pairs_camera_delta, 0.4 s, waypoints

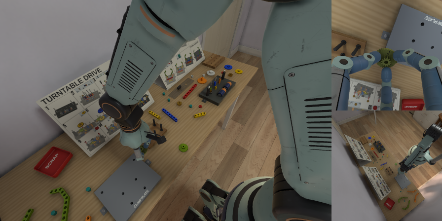R -88 136 551, 6 64 76, -78 51 -37, 25, tips 0 -19 146, 18 10 146, -18 10 146. Base. Camera 1355, -6 -65 -76

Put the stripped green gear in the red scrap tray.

position x=+0 y=+0 z=+0 rotation rx=+0.1 ry=-0.1 rz=-0.1 grip=-14 thumb thumb_x=+0 thumb_y=+11 thumb_z=-5 index index_x=-16 index_y=-8 index_z=-9 middle middle_x=+15 middle_y=-8 middle_z=-8 | base forward=+8 left=+54 turn_left=+0.0
